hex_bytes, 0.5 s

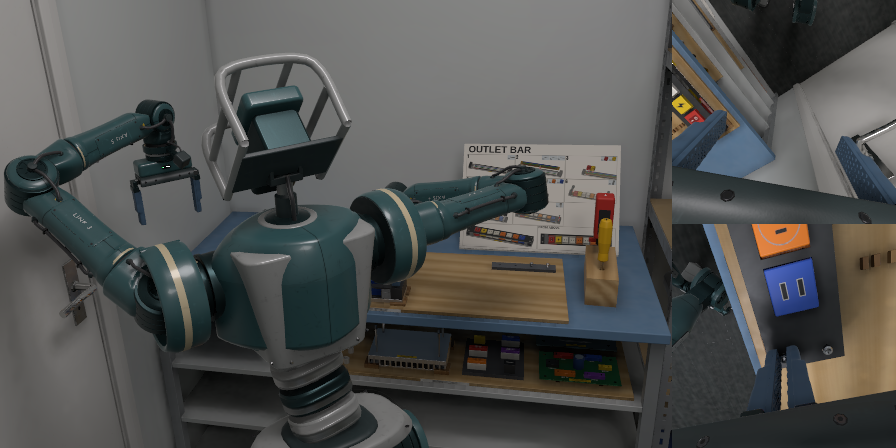R 100 767 1518, 0 100 0, 24 0 97, 8. L -383 521 1401, 0 100 0, -87 0 -49, 110. Base. Camera 836, -2 38 93, 100 6 0

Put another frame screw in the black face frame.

800800800800800800D48800800800800800800000800800800
